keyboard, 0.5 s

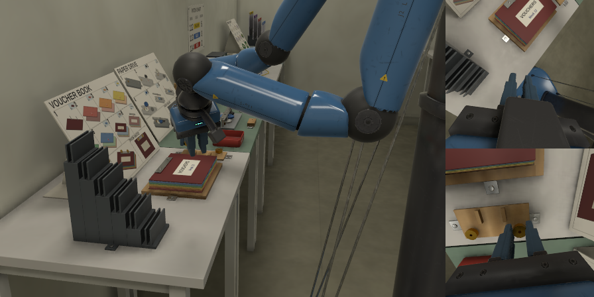R -118 487 1422, 0 100 0, -100 0 9, 24. L -59 339 950, -2 85 53, 93 -18 31, 16. Base. Camera 533, 0 34 94, 100 0 0

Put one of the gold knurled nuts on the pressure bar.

R> a21 r21 s51 q20 x24
